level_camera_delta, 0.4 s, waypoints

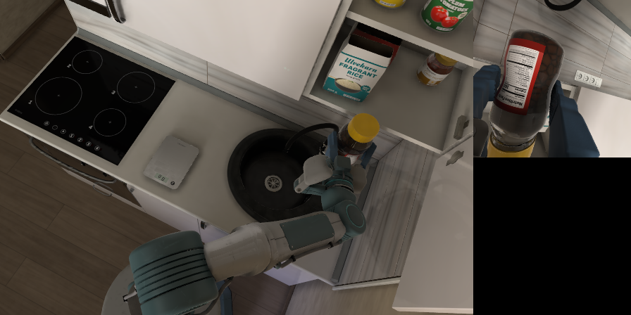R 300 759 387, 16 31 94, -98 0 17, 81. Camera 1414, 6 92 40, 100 -6 0

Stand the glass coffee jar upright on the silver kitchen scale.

R424570524499464500490
